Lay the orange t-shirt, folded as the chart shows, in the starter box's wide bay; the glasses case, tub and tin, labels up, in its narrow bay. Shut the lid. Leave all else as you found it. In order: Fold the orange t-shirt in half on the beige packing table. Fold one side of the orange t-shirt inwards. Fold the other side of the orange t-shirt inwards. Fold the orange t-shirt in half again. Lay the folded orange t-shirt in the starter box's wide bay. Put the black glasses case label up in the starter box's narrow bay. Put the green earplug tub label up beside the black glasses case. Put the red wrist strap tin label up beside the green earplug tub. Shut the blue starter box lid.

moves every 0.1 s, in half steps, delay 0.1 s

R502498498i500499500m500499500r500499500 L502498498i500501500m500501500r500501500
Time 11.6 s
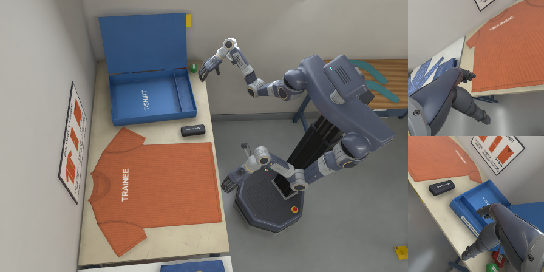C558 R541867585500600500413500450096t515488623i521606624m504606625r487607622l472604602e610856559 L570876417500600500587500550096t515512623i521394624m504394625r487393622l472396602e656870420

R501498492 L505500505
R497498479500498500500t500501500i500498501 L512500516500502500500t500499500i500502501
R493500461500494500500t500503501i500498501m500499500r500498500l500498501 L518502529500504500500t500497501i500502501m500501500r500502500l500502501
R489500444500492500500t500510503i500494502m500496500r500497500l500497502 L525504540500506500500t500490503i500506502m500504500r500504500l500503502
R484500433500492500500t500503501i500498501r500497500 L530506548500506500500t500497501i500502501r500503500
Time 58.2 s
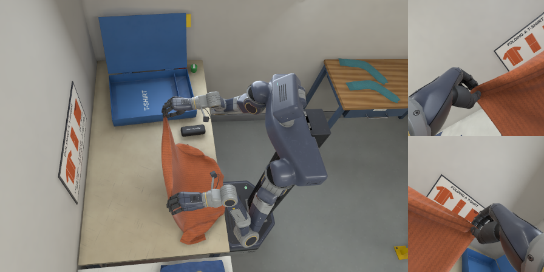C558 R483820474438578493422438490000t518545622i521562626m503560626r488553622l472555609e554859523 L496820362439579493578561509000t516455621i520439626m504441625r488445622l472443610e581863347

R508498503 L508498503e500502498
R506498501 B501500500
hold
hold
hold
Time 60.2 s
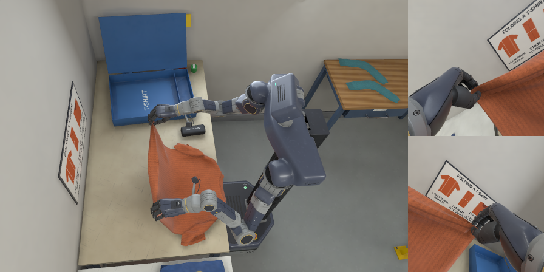C558 R466835472449586494415448489001t517545622i521562626m503560626r488553622l472555609e552860520 L479835360448586494585552510000t516455621i520439625m504441625r488445622l472443610e578864349

R466530496501500494500e490492501 L466528496501500494500
R468528496501502494500e488492498 L466528496499500494500
R468530496499500494500 L466530496499498494500
R466530496501500494500 L466530496501498494500
R464528497501500492500 L466528498501500494500
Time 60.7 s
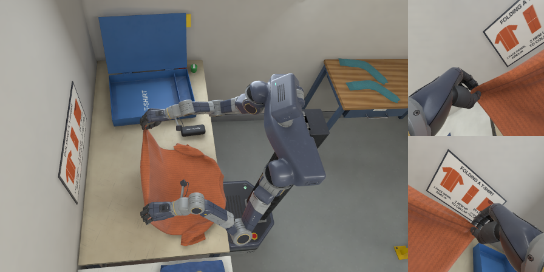C558 R456844471454589494412454489001t517545622i521561626m503560626r488553622l472555609e549858519 L469844359454589494588546510000t516455621i520439625m504441625r488445622l472443610e574862349

R464528497501500492500 L466528496501500492500e479484491
R466530498501500492500 L466528496501500492500
R466528498501500494500 L466528496501500492500
R466528496501500492500 L466530498501500492500
R466528498501500492500 L466528498501500492500
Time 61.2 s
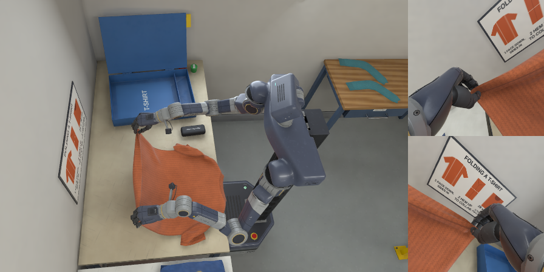C558 R446853469461592496409461489001t517545622i521561626m503559626r488553622l472555609e544856518 L460853358462592495592539511000t516455621i520439625m504441625r488445622l472443610e568858348

R466528498499500492500 L466528498501500492500t502479490
R466528498499500492500 L464528495501500492500
R466528496501500492500 L466530496501500492500
R466530496501500492500 L466528496501500492500r500501500l500501500
R468526498501502494500 L468526496501500494500
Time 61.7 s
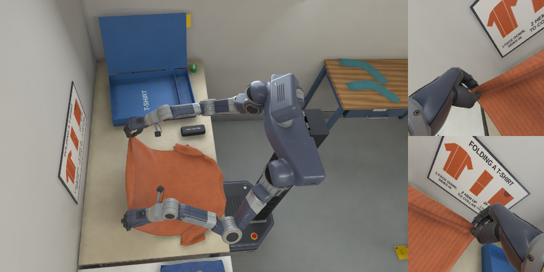C558 R436861468470595496406469488001t517545622i521561626m503559626r488553622l472555609e538851515 L450861357469595497595531511000t516455622i520439625m504441625r488445622l472443610e561854348

R472524498501502494500 L472524498501500494500m500509496
R478518499501500496500 L478518499501500496500
R486512498500500498500 L486510498501500496500
R494504499500500498500 L494504499
hold
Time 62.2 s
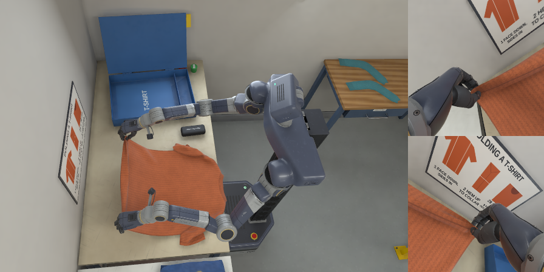C558 R430867468474597497404474489001t517544622i521561626m503559626r488553622l472555609e533848511 L443867356475597497596526511000t516455622i520439625m504441625r488446622l472444610e555850349

hold
hold
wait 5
R504502501 L502502500
R504514501e496510503 L502512500e497510496
R502530500e495526505 L504530501e497528496
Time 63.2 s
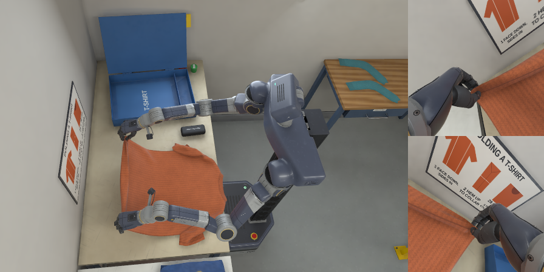C558 R430867467475597497404474489001t517544622i521561626m503559626r488553622l472555609e533847511 L443867356474597497596526511000t516455622i520439625m504441625r488446622l472444610e555849350

R500542502e498540500 L502544500e498542500
R500550500e501544496 L502550500e499544504
R502548500e500542498 L502546500e499542504
R504540501e498540498 L502540500e498540502
R504536501e498540498 L502536502e496538499
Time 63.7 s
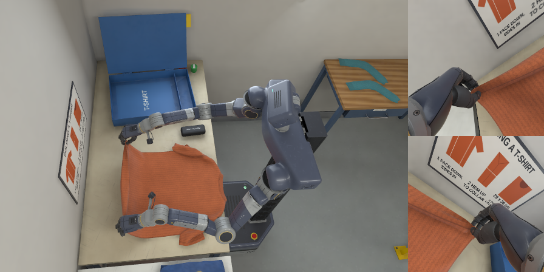C558 R430879467475597497404474489001t518544622i521561626m503559626r488553622l472555609e533858512 L443879356475597497596526511000t516455622i520439625m504441625r488446622l472444610e556860349

R504532501e496536499 L504530503e496536499
R502518500e494524499 L502516500e494524499
Le496508499
R502496500
L504498501
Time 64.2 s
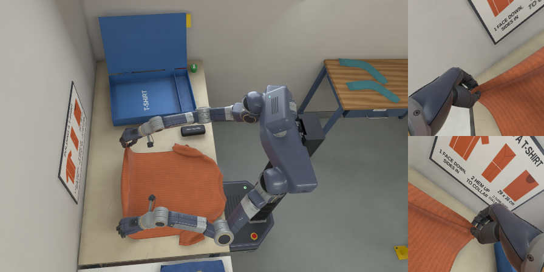C558 R430886467475597497404474489001t518544622i521561626m503559626r488553622l472555609e533866512 L443886356474597497596526511000t516455622i520439625m504441625r488446622l472444610e555868349

hold
hold
hold
B503500500
B511500500
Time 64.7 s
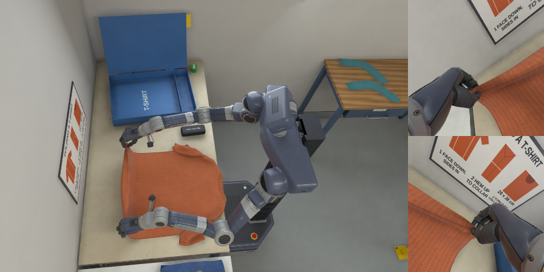C558 R430886467475597497404474489001t518544622i521561626m503559626r488553622l472555609e533866512 L443886356474597497596526511000t516455622i520439625m504441625r488446622l472444610e555868349

B523500500
B534500500
B541500499
B545500499
B544500500
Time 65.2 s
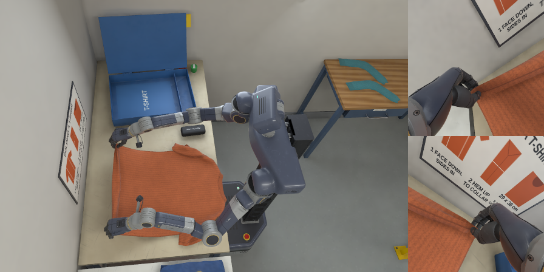C558 R413886466475597497404475489001t517544622i521561626m503559626r488553622l472555609e519865510 L426886354475597497596525511000t516455622i520439625m504441625r488446622l472444610e541868348

B540500500
B532500500
B522500500
B511500500
hold
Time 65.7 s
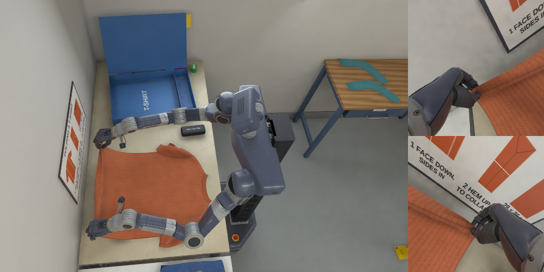C558 R396886464475597497404475489001t518544622i521561626m503559626r488553622l472555609e500866508 L409886352475597497596525511000t516455622i520439625m504441625r488446622l472444610e522868345

hold
hold
hold
hold
hold
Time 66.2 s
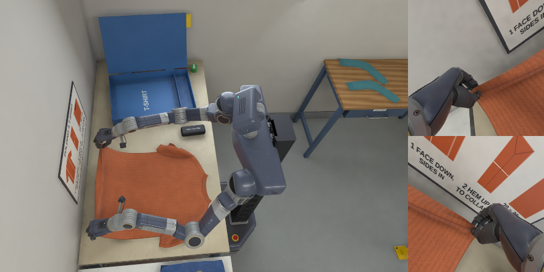C558 R396886464475597497404474489001t518544622i521561626m503559626r488553622l472555609e499866508 L409886352474597497596526511000t516455622i520439625m504441625r488446622l472444610e522868345

hold
hold
hold
hold
R500506500500500498500 L500506500500500498500
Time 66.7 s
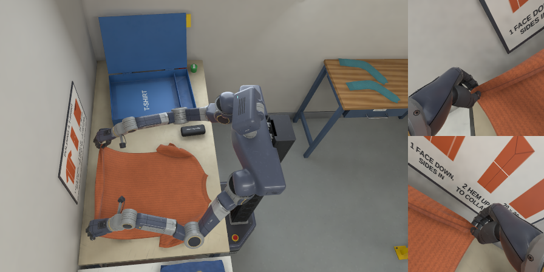C558 R396886464474597497404474489001t518544622i521561626m503559626r488553622l472555609e499866508 L409886352474597497596526511000t516455622i520439625m504441625r488446622l472444610e521868345

R498512500501500496500 L498512500501500496500
R496520497501500494500 L496520499501500494500
R494526497501500492500 L494528497501500492500
R492534499501500490500 L492532497501500490500
R490536499501500490500t501524488 L492534499499500490500
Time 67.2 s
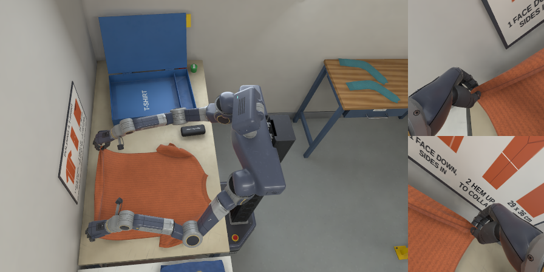C558 R395891464480598498403480489001t518544622i521561626m503559626r488553622l472555609e498865506 L408891352480598498597520511000t516455622i520439625m504441625r488446622l472444610e520867346

R492536499501500490500 L492536499499498490500
R492536499501500490500 L492536499501498490500
R492536499501500490500r500499500 L492536499501500490500
R494536499501500492500 L494538499501500492500
R494536499501500492500 L494536499501500494500
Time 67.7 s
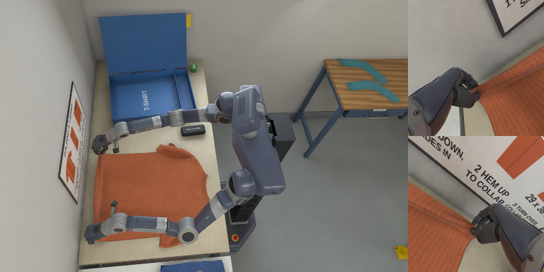C558 R392902463490599499401490488001t517544622i521561626m503559626r488553622l472555609e495862502 L406902351490599499599510512000t516455622i520439625m504441625r488446622l472444610e515864349

R494536499501500494500 L494534499501500494500
R494534499501500496500 L494534499501500494500
R496532501501500496500 L496532501501500494500
R498524500501500496500 L496522499
R500516500501500496500 L498514500498500498500
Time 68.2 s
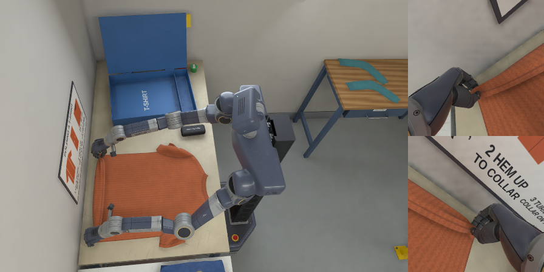C558 R390912463495600500401495488001t517544623i521561626m503559626r488552622l472555609e492860496 L403912351496600500599504512000t516455622i520439625m504441625r488446622l472444610e511861353

R500506500 L502508500
L504502503500500500500
hold
hold
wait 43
R504494501 L502494500
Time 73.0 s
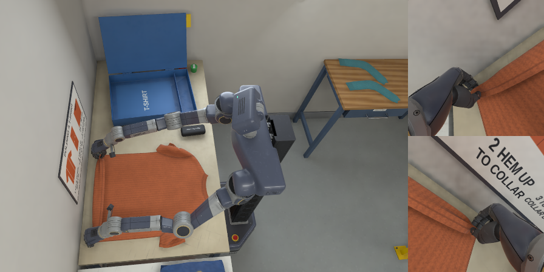C558 R390913463497600500401497488001t517544623i521561626m503559626r488552622l472555609e491859494 L403913351496600500599504512000t516455622i520439625m504441625r488446622l472444610e510860354

R504490501t501519491i499483494m501492496r499502500l500501500 L502490500t502484492i501515495m501506497r499499500l500499500
R502488500t499504498i499492497m501497498r499506500l500505500 L502486500t500498499i501508498m500502499r499495500l500495500
R500486500t498492501i499498499m501501499r500508500l501506500 L500484500t499511502i501500499m500498500r500492500l499492500
R498482500t497485502i500505500m501507500r500511500l500511500 L498480500t498517503i500496500m500494501r500492500l499490500
R498478500t497489501i500503500m500504500r500505500l500506500 L498480502i500497500m500496500l500495500
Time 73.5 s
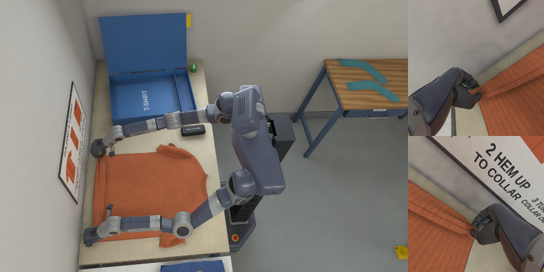C558 R390911463497600500401497488006t516539623i521560625m504559625r487559622l473560609e491858495 L403911351496600500599504512006t516461623i521440625m504440625r487440621l472438610e509859354

R500474500t499486501i500509500m500509500r500509500l500508500 L500476502t499513501i500492500m500492500r500492500l501492500
R502470500t500496500i500502500m500502500r500503500l500503500 L504472501t500503500i500497500m500497500r500496500l501497500
R506466503t500493500i500508500m500507500r500508500l500509500 L506464499t500506500i500492500m500493500r500492500l501492500
R508460501t500498500i500503500m500503500r500503500l500504500 L508458501t500502500i500497500m500497500r500496500l500497500
R512454502t500494500i500507500m500507500r500507500l500507500e496488516 L512452502t500506500i500494500m500494500r500493500l500494499
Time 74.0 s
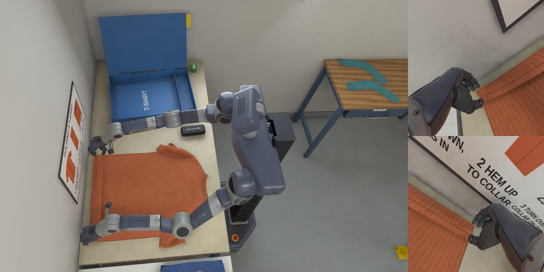C558 R389903463497600500401497488030t515524624i521569626m504569625r487569622l472571609e490856496 L402903351496600500599504512030t515476625i521431625m504431625r487430622l473428610e509858353

R514452502i500504500m500504500 L514452502r500496500e502490484
R512468502 L510470501
R506488501
hold
hold
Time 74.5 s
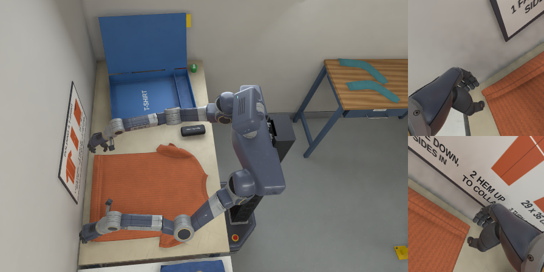C558 R391896463497600500401497488039t515520624i521574626m504574625r487575622l472576609e490855499 L404896351496600499599504512039t515480625i521426625m504426625r487425622l472424609e510857350

L504498503
hold
R510498503 L512498500
R523498507 L524498499
R541498513 L541498497
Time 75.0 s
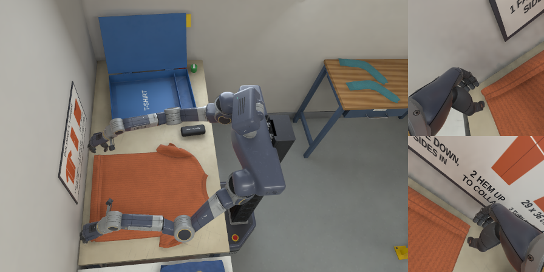C558 R392896463497600500401497488039t515520624i521574626m504574625r487575622l472576609e490856500 L405896351496600500599504512039t515480625i521426625m504426625r487425622l472424609e510857349

R558498518 L561496494
R572498521 L575496494
R579498524 L582496493500500498500
R581498527500500498500l500501500 L584498493l500499500
R581498527e550536533 L586498493e560536486
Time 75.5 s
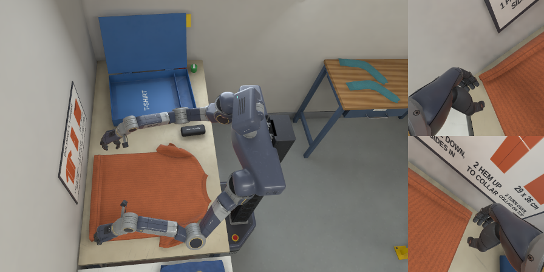C558 R409895469496600500401496488039t515520624i521574626m504574625r487575622l472576609e501867509 L423895350496600499599504512039t515480625i521426625m504426625r487425622l472424609e523869344

R581498527e553534529 L586498493
R583498527501500496500e553534523 L586498491
R583498525 L586500493501500496500
R581498525 L586498493
R581500527m500501500 L586498491i500499500m500499500r500499500
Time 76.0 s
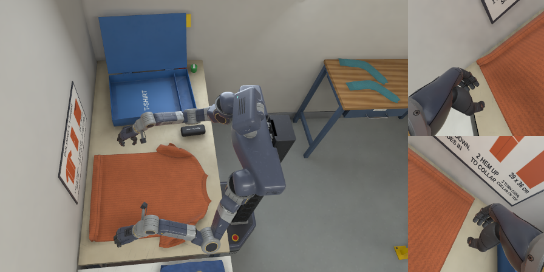C558 R431895476497600500401497489040t515519624i521574626m504574625r487575622l472577609e517878517 L446895348497600500599503512040t515481625i521426625m504426625r487425622l472423609e541880343

R581500527 L586498491
R583498527e565530498 L586498493
R583500527501500496500 L586498493
R583500527 L586500491501502496500
R581500527 L586500491
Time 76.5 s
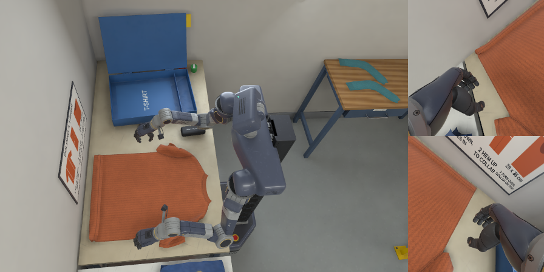C558 R453894483498600500401498489040t515519624i521574626m504575625r487575622l472577609e535887516 L469894346497600500599503512041t515481625i521425625m504425625r487425622l472423609e557889351

R581500527500498498500t500499500i500501500r500501500 L586498491t500501500e546520546
R581500527 L586498491500500498500e544518552
R583498525 L586498493
R583498525501500496500 L586500493
R579500524 L584500493
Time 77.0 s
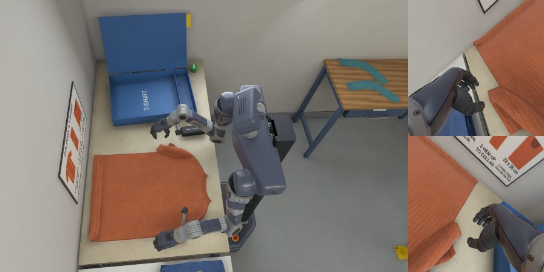C558 R475894491498600500401498489041t515519624i521575626m504575625r487576622l472577609e555895500 L492894344498600500599502512041t514481625i521425625m504425625r487425622l472423609e569895366

R574500524 L578500492501500496500
R562500520 L566500492
R546502516 L549500494
R531502510 L531500498
L514500500
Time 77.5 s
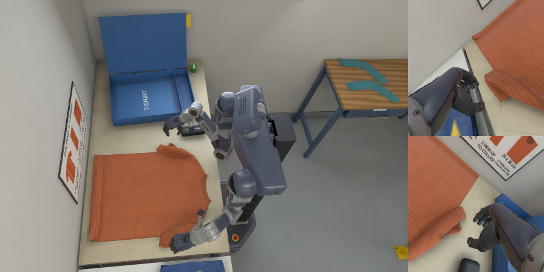C558 R491894496499600500401499489041t515519624i521575626m504575625r487576622l472577609e563895472 L509894342499600500599501512041t514481625i521425625m504425625r487425622l472423609e571896382

hold
hold
hold
hold
R502500500500494500500 L502500502
R502500502500486500500 L499500504500498500500
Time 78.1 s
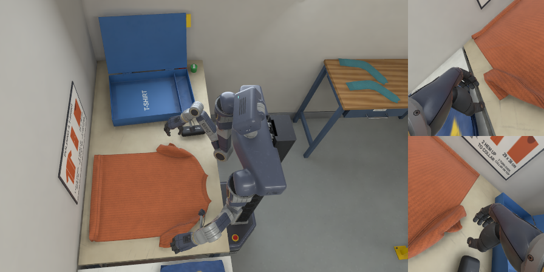C558 R492894496500600500401500489041t515519624i521575626m504575625r487576622l472577609e563894471 L510894342500600500599500512041t514481625i521425625m504425625r487425622l472423609e571896383

R502500502500480500500 L497498506500496500500
R500500500500474500500 L495498505500496500500
R500500500500470500500 L495500507500496500500
R500500500500468500500 L495502507500494500500
R502500500498466500500 L495504507500494502500
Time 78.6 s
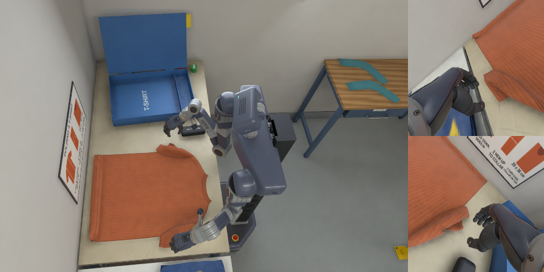C558 R491894496500600500405500469041t515519624i521575626m504575625r487576622l472577609e561896479 L509894343500600500599500515041t514481625i521425625m504425625r487425622l472423609e571896384

R502502500498466500500 L495504507500494502500
R500502500500466500500 L495504507500494500500
R500504498500466500500 L497504506498494500500
R500504498500466502500 L497506506500494500500
R502504498500466502500 L497508508500494500500
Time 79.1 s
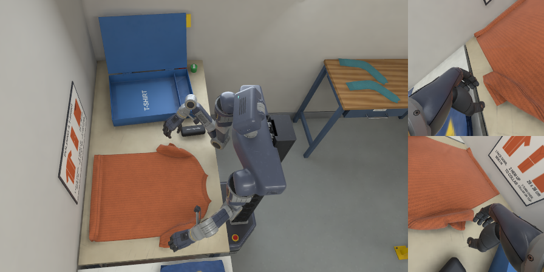C558 R491895496500600500420500440041t515519624i521575626m504575625r487576622l472577609e559896492 L507895345500600500598500521041t514481625i521425625m504425625r487425622l472423609e571896388

R502504498500468500500 L497510506500494500500
R502506498500468500500e495492542 L497510506500494500500
R500506498498466500500 L497510506500494500500
R500508498498466500500 L499512506500494500500
R502510498500466500500 L499516506500496500500
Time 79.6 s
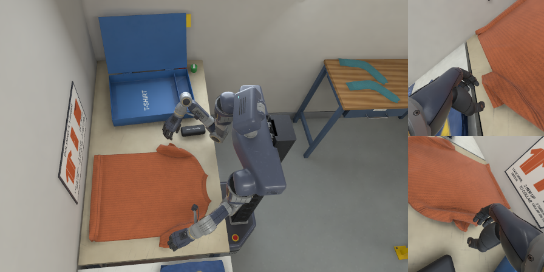C558 R491896495500600500443500418041t515519624i521575626m504575625r487576622l472577609e557895502 L506898347500600500596500526041t514481625i521425625m504425625r487425622l472423609e571895394

R502516498500468500500 L499520506500496500500
R503530496500470500500 L499532504500494500500e497486556
R503544494500472500500 L499544504500494502500e497482566
R503542496500478500500 L499542504e499484552
R502530498500484500500 L502530502498498500500e502488533
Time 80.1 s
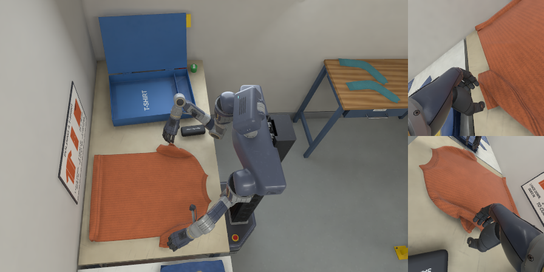C558 R491903494500600500470500405041t515519624i521575626m504575625r487576622l472577609e556894506 L505906348500600500595500531041t514481625i521425625m504425625r487425622l472423609e571892406

R502514498 L502514500
R502504498500498502500 L502504500
hold
hold
hold
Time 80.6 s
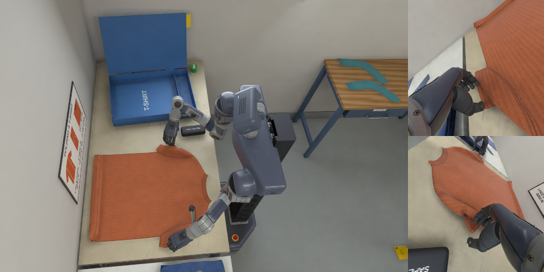C558 R491908494500600500477500403041t515519624i521575626m504575625r487576622l472577609e557894505 L505910349500600499595500532041t514481625i521425625m504425625r487425622l472423609e571891411

R500498500e505494523
Re515488542
Re520482551
Re519478553
Re521474559
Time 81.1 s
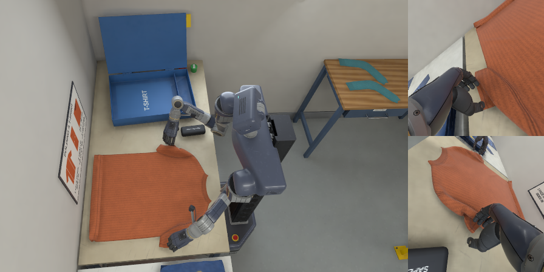C558 R491908494500600500477500403041t515519624i521575626m504575625r487576622l472577609e559892512 L505910349500600499595500532041t514481625i521425625m504425625r487425622l472423609e571891411

R502498498500500500500e520468563
Re518460567
Re515454569
R502500500e513450568
Re510444566
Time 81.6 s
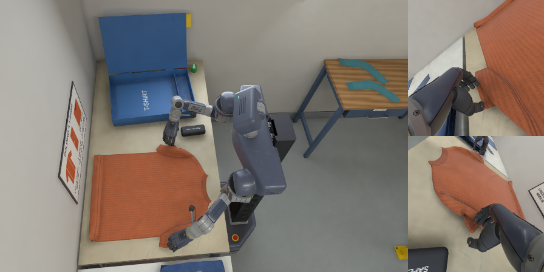C558 R491907494500600500477500403041t515519624i521575626m504575625r487576622l472577609e564882530 L505910349500600499595500532041t514481625i521425625m504425625r487425622l472423609e571891411

Re506438565 L502500498
Re502434563
Re497434556
Re498454534
hold
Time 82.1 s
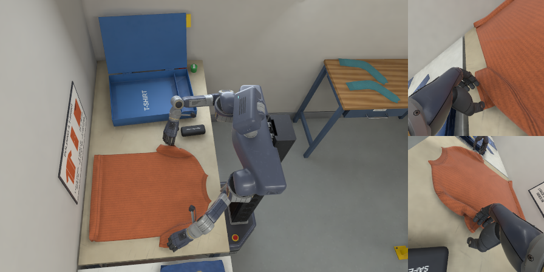C558 R491908494500600500477500403041t515519624i521575626m504575625r487576622l472577609e564865547 L505910349500600499595500532041t514481625i521425625m504425625r487425622l472423609e571891411

hold
hold
R502516500 L502510500
R502530502 L504522501
R502532500 L504524503
